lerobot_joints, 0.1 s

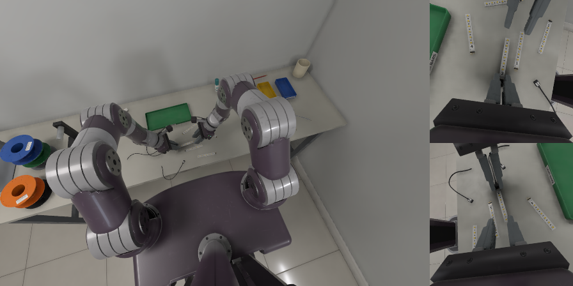R joints -2 39 59 65 -109 -39 -153, 427 -45 53, 1 59 -81, 100 -1 0, 28. L joints -1 42 58 67 73 31 28, 429 70 28, 5 -50 -87, -99 -10 0, 11. Torso joints 754. Camera 2 -18 849, 42 -13 -90, -29 -96 0
{"right_j1.pos": -1.9, "right_j2.pos": 39.1, "right_j3.pos": 59.2, "right_j4.pos": 64.7, "right_j5.pos": -109.2, "right_j6.pos": -38.8, "right_j7.pos": -152.7, "right_grip.pos": 30, "left_j1.pos": -1.2, "left_j2.pos": 41.6, "left_j3.pos": 57.7, "left_j4.pos": 66.6, "left_j5.pos": 73.1, "left_j6.pos": 31.3, "left_j7.pos": 27.6, "left_grip.pos": 11, "t1.pos": 754.2}

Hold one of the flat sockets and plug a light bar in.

{"right_j1.pos": -1.6, "right_j2.pos": 38.9, "right_j3.pos": 58.9, "right_j4.pos": 65.1, "right_j5.pos": -110.0, "right_j6.pos": -39.0, "right_j7.pos": -152.2, "right_grip.pos": 30, "left_j1.pos": -1.3, "left_j2.pos": 42.6, "left_j3.pos": 59.0, "left_j4.pos": 65.0, "left_j5.pos": 76.0, "left_j6.pos": 30.6, "left_j7.pos": 26.5, "left_grip.pos": 0, "t1.pos": 754.2}
